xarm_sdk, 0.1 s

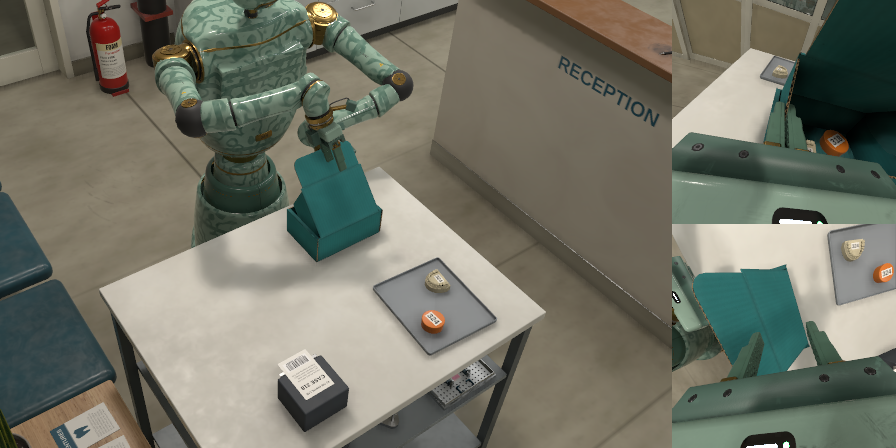R 567 -33 253, 26 22 -94, 96 -9 25, 57. L 534 67 119, 98 3 -20, 4 -100 3, 2. Base. Camera 1746 -956 1466, -56 45 -69, 58 81 5
right.set_servo_cartesian([567.2, -33.5, 253.4, 165.2, -13.5, 88.2])
right.set_gripper_position(440)
left.set_servo_cartesian([534.2, 66.7, 118.8, 170.9, -78.1, 11.0])
left.set_gripper_position(15)
base.move(0.0, 0.0, 0.0)

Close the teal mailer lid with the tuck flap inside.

right.set_servo_cartesian([561.2, -10.6, 252.1, 167.5, -10.4, 91.7])
left.set_servo_cartesian([534.7, 66.8, 116.8, 173.1, -77.2, 8.8])
left.set_gripper_position(2)
base.move(-0.1, -0.2, 0.0)
